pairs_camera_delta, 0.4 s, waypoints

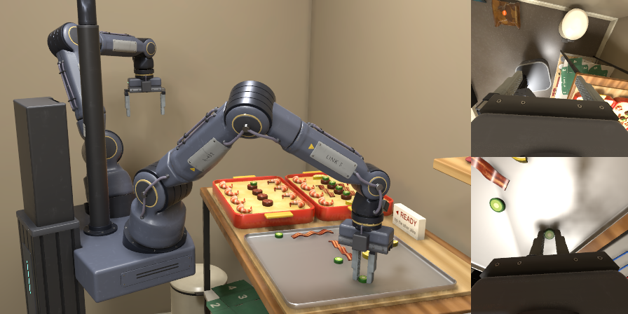R 289 268 1232, 0 97 25, 85 13 -50, 21. L -318 -159 1931, 0 97 26, 95 -8 31, 110. Base. Camera 601, 0 -97 -25

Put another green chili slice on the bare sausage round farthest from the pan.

R: position x=-1 y=-17 z=-2 rotation rx=-0.1 ry=-0.4 rz=-0.2 grip=-3 | L: position x=+0 y=+0 z=+0 rotation rx=+0.1 ry=+0.3 rz=+0.1 | base forward=+0 left=+0 turn_left=+0.0
